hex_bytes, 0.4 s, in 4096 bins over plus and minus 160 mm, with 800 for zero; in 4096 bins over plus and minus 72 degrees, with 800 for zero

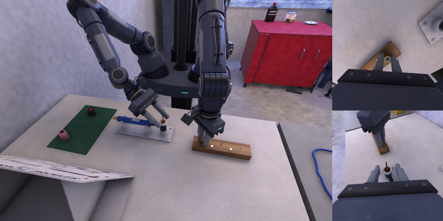R -24 441 458, 70 56 -44, -53 0 -85, 45. L 123 475 393, 0 100 0, -48 0 88, 20. Base. Camera 519, -1 65 76, 100 2 0

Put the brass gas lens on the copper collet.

7F880879C8008008009647FD7FF7D5800800800FFF800800800
